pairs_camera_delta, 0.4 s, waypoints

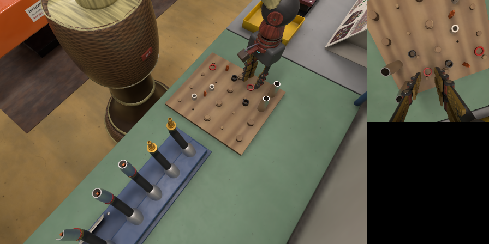R 237 -145 794, 4 44 90, -55 -74 39, 35. Camera 711, -5 -44 -90

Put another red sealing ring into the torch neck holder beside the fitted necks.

position x=+1 y=+13 z=+27
